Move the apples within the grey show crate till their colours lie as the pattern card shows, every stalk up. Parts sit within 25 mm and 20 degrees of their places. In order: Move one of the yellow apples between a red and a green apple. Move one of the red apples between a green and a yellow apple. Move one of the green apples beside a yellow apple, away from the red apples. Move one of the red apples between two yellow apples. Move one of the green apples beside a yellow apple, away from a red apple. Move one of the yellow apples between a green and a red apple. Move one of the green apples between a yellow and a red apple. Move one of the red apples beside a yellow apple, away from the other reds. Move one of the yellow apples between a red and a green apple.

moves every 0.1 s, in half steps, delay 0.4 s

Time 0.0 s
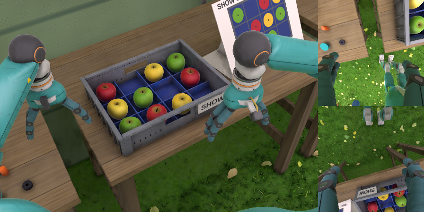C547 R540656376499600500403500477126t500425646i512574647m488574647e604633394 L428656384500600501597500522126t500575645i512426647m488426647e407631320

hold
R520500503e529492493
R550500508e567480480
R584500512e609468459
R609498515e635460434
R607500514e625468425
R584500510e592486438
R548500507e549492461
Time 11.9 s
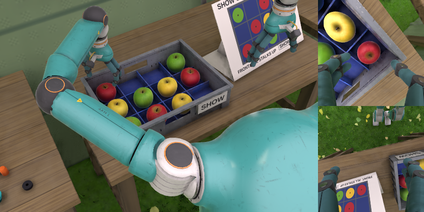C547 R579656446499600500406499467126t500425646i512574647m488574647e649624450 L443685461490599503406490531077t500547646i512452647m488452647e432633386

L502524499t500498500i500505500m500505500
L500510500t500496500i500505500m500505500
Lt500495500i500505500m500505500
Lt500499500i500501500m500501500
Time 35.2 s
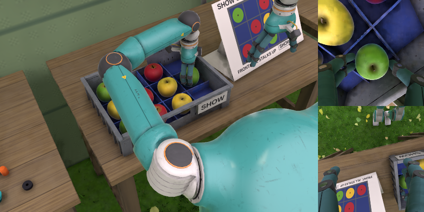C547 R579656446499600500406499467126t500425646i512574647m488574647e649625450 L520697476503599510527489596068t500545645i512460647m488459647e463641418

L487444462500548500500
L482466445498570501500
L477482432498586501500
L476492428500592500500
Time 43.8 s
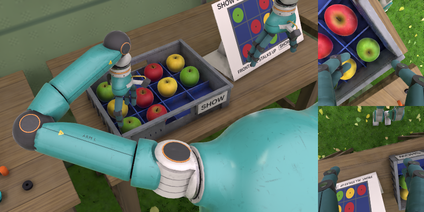C547 R579656446499600500406499467126t500425646i512574647m488574647e649625450 L466682418497599490477490403084t500551646i512450647m488450647e422638365

L500542500i500505500m500505500
L500524500500500500500t500499500i500505500
L500510500t500498500i500505500m500505500
Lt500496500i500505500m500505500
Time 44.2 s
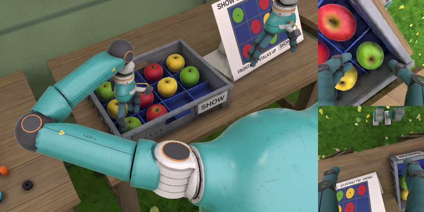C547 R579656446499600500406499467126t500425646i512574647m488574647e649625450 L467693418497599490473490404075t500546646i512453647m488454647e422643366

Lt500495500i500505500m500505500
Lt500501500i500500499m500505500
Lt500499500m500501500
Lt500494499i500504499m500504499
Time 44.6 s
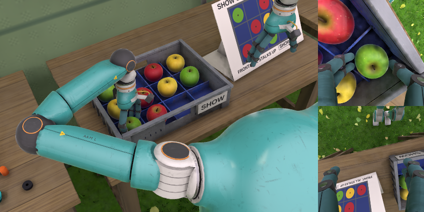C547 R579656446499600500406499467126t500425646i512574647m488574647e649625450 L467698418497599490473489404068t500544646i512460647m488460647e421644366

L500498500t500487499i500509500m500507499
L500482500t500485498i500511499m500510498
L500458500
L500432500t500486498i500512498m500512498
L505416502e507470508
L525420514500502500500i500512499e515470533
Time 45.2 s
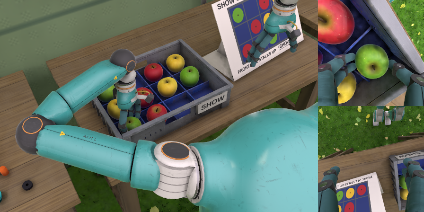C547 R579656446499600500406499467126t500425646i512574647m488574647e649625450 L467697418497599490473489404064t500542645i512461646m488462647e421643366

L550438528500504500500t500486498
L575462543500506500500
L592482552500508500500e549480597
L599492555500508500500e559474595
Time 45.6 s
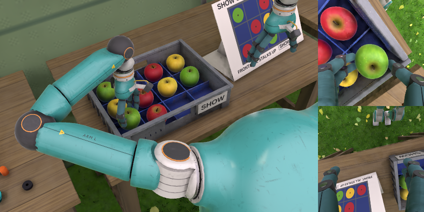C547 R579656446499600500406499467126t500425646i512574647m488574647e649625450 L468682419497600490473490404063t500542645i512461646m488462646e423638369

L599496555500508500500e566468586
L599506555500510500500e572478583
L594514553502510499500e571490575
L577532543501506497500
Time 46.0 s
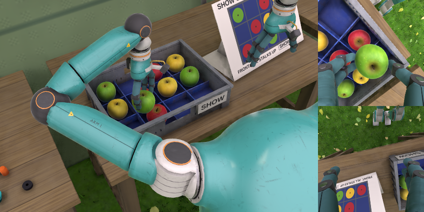C547 R579656446499600500406499467126t500425646i512574647m488574647e649624450 L485675428496599490468489406063t500542645i512461647m488462646e433634389

L555544530501504497500
L527532515
L508510503
L500500500500500500500
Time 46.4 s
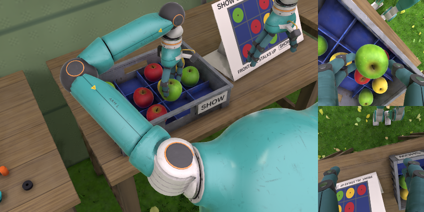C547 R579656446499600500406499467126t500425646i512574647m488574647e649624450 L506677440495599490461489408063t500542645i512461647m488462646e448632406

hold
hold
L497526499
L495552498
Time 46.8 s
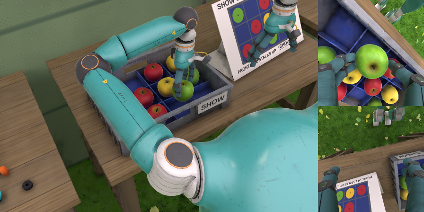C547 R579656446499600500406499467126t500425646i512574647m488574647e649624450 L512682443496599490460489409063t500542645i512461647m488462646e451634409

L497562499
L500556500
L502542499
L500522500
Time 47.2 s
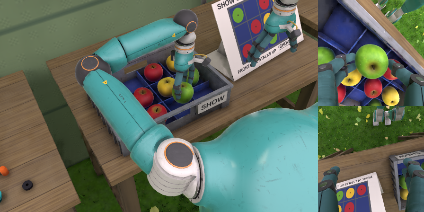C547 R579656446499600500406499467126t500425646i512574647m488574647e649624450 L511688442496599490460489409063t500542645i512461647m488462646e450637409

L500508500
hold
hold
L500502500t500493499i500506499m500506499
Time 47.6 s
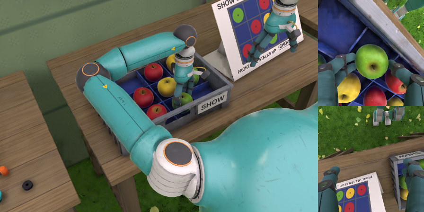C547 R579656446499600500406499467126t500425646i512574647m488574647e649624450 L511697442496599490460489409063t500542645i512461647m488462646e449642410

L500504500t500499500i500500501m500500501
Lt500501500i500498500m500498500
L500498500t500502500i500497500m500497500
L500484500t500503500i500496500m500496500
L500466500t500508500i500492500m500491500
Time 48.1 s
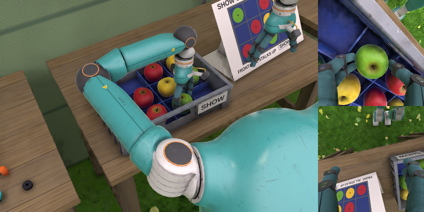C547 R579656446499600500406499467126t500425646i512574647m488574647e649624450 L511698443496599490460489409064t500543645i512461647m488462646e449642410

L500438500i500491500m500490500e505460496
L495418498t500505500i500494500m500493500
L477424485
L452446472
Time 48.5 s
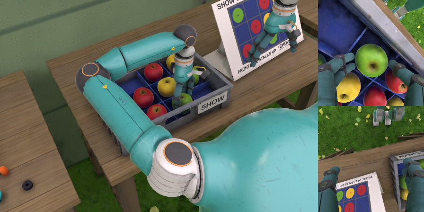C547 R579656446499600500406499467126t500425646i512574647m488574647e649624450 L511694442496599490460489409073t500547645i512456647m488457647e449641409

L425472459
L414496452500500500500
L425518459e443506432
L447530469
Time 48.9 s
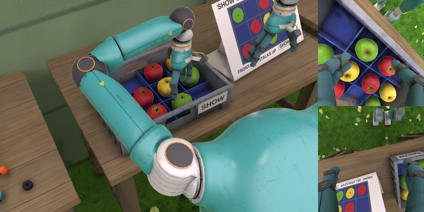C547 R579656446499600500406499467126t500425646i512574647m488574647e649625450 L506679439496599490460490409084t500552645i512450647m488450647e446633404

L473522485
L492508497
hold
L500500500
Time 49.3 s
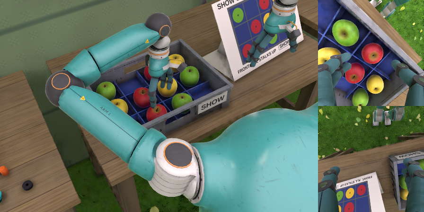C547 R579656446499600500406499467126t500425646i512574647m488574647e649625450 L490681431496600491460490409084t500552645i512450647m488450647e434634390

L500504500t500493500i500504500m500504500
L500526500t500492500
L503550501t500494500i500504500m500505500
L502560499t500498500i500505500m500505500
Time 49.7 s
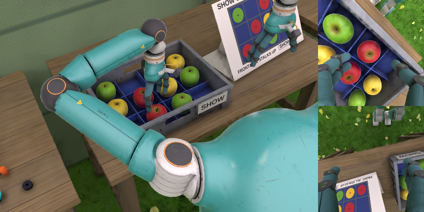C547 R579656446499600500406499467126t500425646i512574647m488574647e649625450 L489682430496599490460490409084t500552645i512450647m488450647e433635389

L502556499m500505500
L500542500t500499500i500505500m500505500
L500526500t500496500i500505500m500505500
L500510500t500495500i500505500m500505500
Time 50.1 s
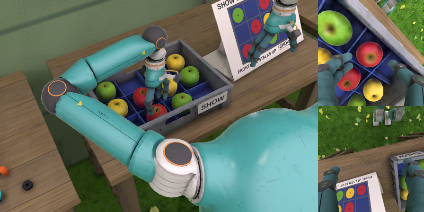C547 R579656446499600500406499467126t500425646i512574647m488574647e649625450 L489691430496599490460489409073t500545645i512455647m488455647e432639390

Lt500499500i500505500m500500499
Lt500497500i500502500m500502500
Lt500491499i500506499m500506499
Lt500486498i500509498m500511499
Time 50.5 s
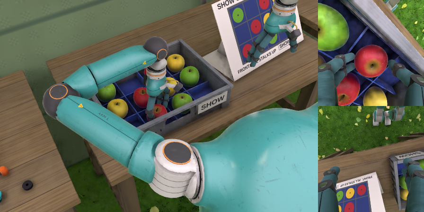C547 R579656446499600500406499467126t500425646i512574647m488574647e649625450 L490697430496599490460490409066t500543645i512460647m488460647e432642390

Lt500486499i500510499
L500498500t500485498i500511499m500512499
L500482500i500511499
L500460500e505476496
L500432500e507462495
L495414498
L476420488500496500500
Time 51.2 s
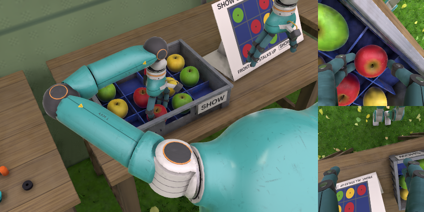C547 R579656446499600500406499467126t500425646i512574647m488574647e649625450 L489696430496599490460490409063t500541645i512461647m488461646e432641390

L453440473501490502500
L426468460501486502500
L414494452498486501500
L425524457498488501500e466506414
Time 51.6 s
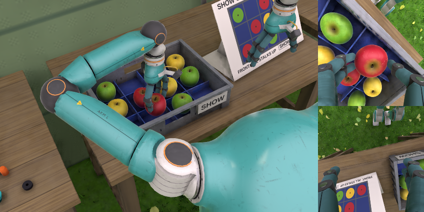C547 R579656446499600500406499467126t500425646i512574647m488574647e649625450 L487680429496599491461490408063t500541645i512461647m488461646e432634387

L447542469500492500500e479508435
L473530485500496500500
L491510495498498501500
hold
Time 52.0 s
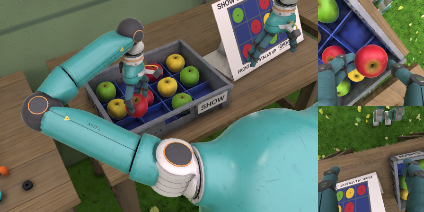C547 R579656446499600500406499467126t500425646i512574647m488574647e649625450 L471678420497599490471490405063t500541645i512461647m488461646e425633370

hold
L501526502
L501552504
L501562502
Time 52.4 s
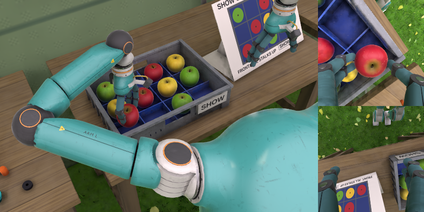C547 R579656446499600500406499467126t500425646i512574647m488574647e649625450 L467682418497599490473489404063t500541645i512461647m488461646e423634365

L500556500
L500540500
L500522500
L500508500
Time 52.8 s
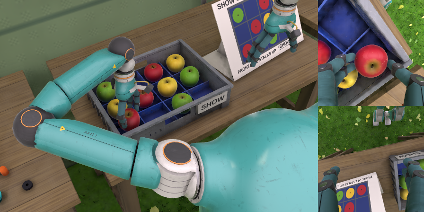C547 R579656446499600500406499467126t500425646i512574647m488574647e649625450 L468691418497599490473489404063t500541645i512461647m488461646e422638366

hold
hold
L500502500t500493500i500506500m500506500
Lt500501500i500501500m500501500
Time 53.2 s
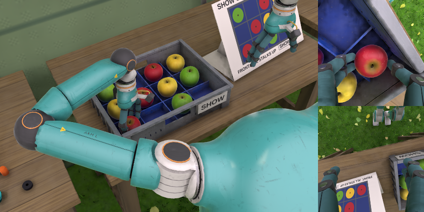C547 R579656446499600500406499467126t500425646i512574647m488574647e649625450 L467697418497599490473489404063t500541645i512461647m488461646e422640366

Lt500501500i500499500m500499500
L500498500t500502500i500497500m500497500
L500486500t500503500i500496500m500496500
L500466500t500508500i500491500m500491500
L500438500i500491500m500491500e506474498
L499420503i500494500m500494500
L487426522500496500500
L473448547500492500500
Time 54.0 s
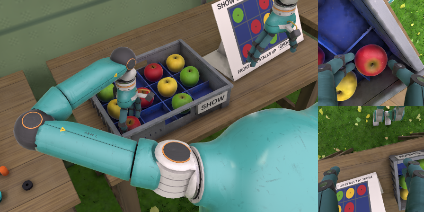C547 R579656446499600500406499467126t500425646i512574647m488574647e649625450 L467692418497599490473489404077t500548645i512454647m488454647e422639366

L460474572500488500500
L453496583500486500500
L458518573500486500500e512510542
L469532551501490502500e508508527
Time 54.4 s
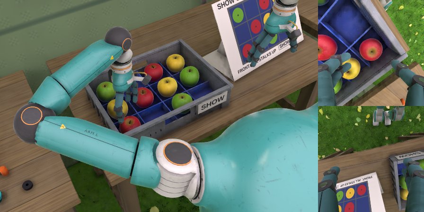C547 R579656446499600500406499467126t500425646i512574647m488574647e649625450 L465679424497599490476490404084t500551645i512450647m488450647e424634369

L483524528501496502500
hold
hold
hold
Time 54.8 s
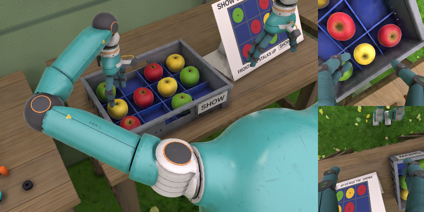C547 R579656446499600500406499467126t500425646i512574647m488574647e649625450 L456681439499599489485489402084t500551645i512450647m488450647e426636377

L500526500t500492500i500504500m500505500
L498552501
L498562501t500494500i500505500m500505500
L500556500t500499500i500505500m500505500
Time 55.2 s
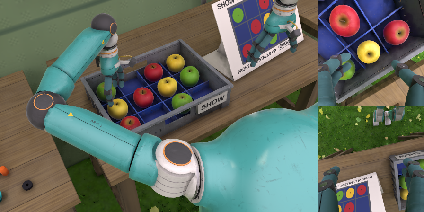C547 R579656446499600500406499467126t500425646i512574647m488574647e649625450 L455682440498599490485489402084t500551645i512450647m488450647e427637378

L502542499i500505500m500505500
L500526500t500499500i500505500m500505500
Lt500496500i500505500m500505500
Lt500495500i500505500m500505500
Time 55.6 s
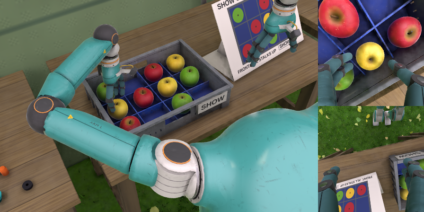C547 R579656446499600500406499467126t500425646i512574647m488574647e649625450 L455695440498599489485489402071t500545645i512456647m488457647e425641378

L500500500t500499500i500501500m500501500
Lt500494500i500504500m500504500
Lt500489499i500508499m500508499
Lt500486499i500510499m500511499
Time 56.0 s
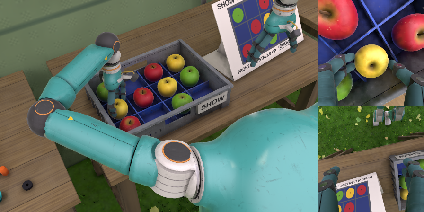C547 R579656446499600500406499467126t500425646i512574647m488574647e649625450 L455697440498599490485490402065t500542646i512460647m488461647e425643378

L500498500t500487498
L500482500t500485498i500512499m500512499
L500458500
L500430500t500486498m500512498
L506414500500502500500
L528422493500506500500e512466508
L552440486500510500500
L576462481500516500500
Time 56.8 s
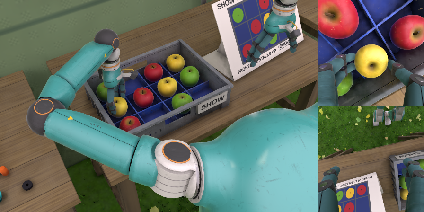C547 R579656446499600500406499467126t500425646i512574647m488574647e649625450 L455691440498599490485489402063t500541646i512461647m488461647e426640378

L594480476500522500500
L601496473500522500500
L597510474500520500500
L578532480499518498500e517504532
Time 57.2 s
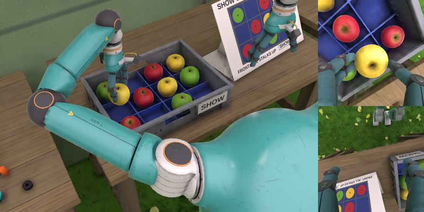C547 R579656446499600500406499467126t500425646i512574647m488574647e649625450 L463676438498599490480490403063t500541645i512461647m488461647e428634380

L554544485499514498500e511510523
L529532491e505510513
Le502506506
hold
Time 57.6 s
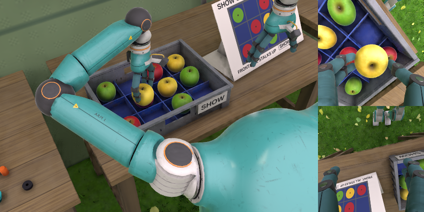C547 R579656446499600500406499467126t500425646i512574647m488574647e649625450 L484677432495599491464490407063t500541645i512461647m488461647e433634388

hold
L500526500
L502554499
L499562498
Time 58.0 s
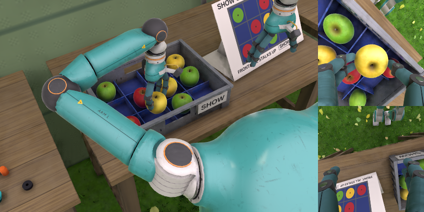C547 R579656446499600500406499467126t500425646i512574647m488574647e649625450 L489682430496599491460490409063t500541645i512461647m488461647e433635390

L499556498e494520500
L500540500e498512501
L500522500
L500508500
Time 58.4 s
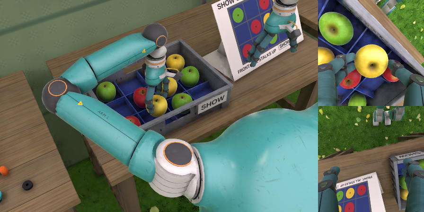C547 R579656446499600500406499467126t500425646i512574647m488574647e649625450 L490690430496599491460490409063t500541645i512461647m488461647e432640390

hold
L500500500
hold
Lt500489499i500508499m500509499
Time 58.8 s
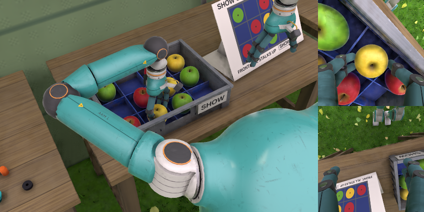C547 R579656446499600500406499467126t500425646i512574647m488574647e649625450 L489697430496599491460490409063t500541645i512461647m488461647e432642390

L500502500t500496500i500503500m500503500
Lt500501500i500499500m500499500
Lt500502500i500498500m500498500
L500498500t500503500i500497500m500497500
L500484500t500504500i500496500m500496500
L500466500t500509500i500490500m500490500
L500438500t500506500i500492500m500492500
L501414497
L503402492e514450497
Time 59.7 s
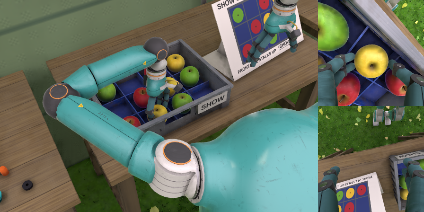C547 R579656446499600500406499467126t500425646i512574647m488574647e649625450 L489696430496599491460490409071t500545646i512458647m488458647e432641390

L507402486
L516410474
L520426464
L520448464
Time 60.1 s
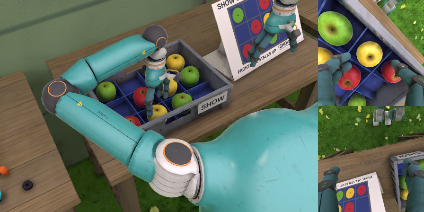C547 R579656446499600500406499467126t500425646i512574647m488574647e649625450 L490682430496600491460490409084t500551646i512450647m488450647e433634389

L517470467
L512488480
hold
hold
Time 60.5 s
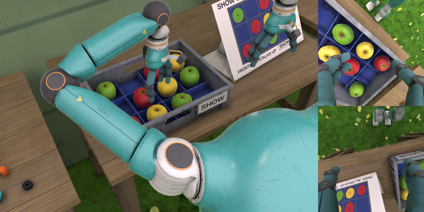C547 R579656446499600500406499467126t500425646i512574647m488574647e649625450 L493664424496600491460490409084t500551646i512450647m488450647e436626388

hold
hold
hold
hold
